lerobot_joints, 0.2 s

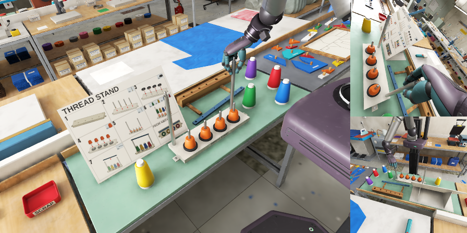R joints -6 45 -27 105 -98 -53 50, 525 -11 221, 0 0 -100, 60 80 0, 7, tips 14 34 125, 24 56 126, 6 57 124, -10 41 57, -22 41 51. Torso joints 845. Base. Camera -110 528 690, 71 -29 -64, -46 -88 -11
{"j1.pos": -6.2, "j2.pos": 45.4, "j3.pos": -27.3, "j4.pos": 105.3, "j5.pos": -98.2, "j6.pos": -52.6, "j7.pos": 49.7, "grip.pos": 8, "thumb_x.pos": 14.5, "thumb_y.pos": 34.2, "thumb_z.pos": 124.5, "index_x.pos": 24.1, "index_y.pos": 56.4, "index_z.pos": 126.1, "middle_x.pos": 6.0, "middle_y.pos": 56.5, "middle_z.pos": 124.5, "ring_x.pos": -10.1, "ring_y.pos": 41.2, "ring_z.pos": 56.9, "little_x.pos": -21.6, "little_y.pos": 41.2, "little_z.pos": 51.1, "t1.pos": 845.1, "forward.pos": 0.0, "left.pos": 0.0, "turn_left.pos": 0.0}

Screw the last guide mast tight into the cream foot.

{"j1.pos": -12.6, "j2.pos": 40.2, "j3.pos": -26.4, "j4.pos": 116.2, "j5.pos": -70.4, "j6.pos": -31.5, "j7.pos": 55.4, "grip.pos": 0, "thumb_x.pos": 17.4, "thumb_y.pos": 48.5, "thumb_z.pos": 119.6, "index_x.pos": 21.9, "index_y.pos": 48.1, "index_z.pos": 123.1, "middle_x.pos": 5.7, "middle_y.pos": 53.1, "middle_z.pos": 122.9, "ring_x.pos": -10.5, "ring_y.pos": 41.5, "ring_z.pos": 56.7, "little_x.pos": -21.2, "little_y.pos": 41.2, "little_z.pos": 50.8, "t1.pos": 845.1, "forward.pos": 0.0, "left.pos": 0.1, "turn_left.pos": 0.0}
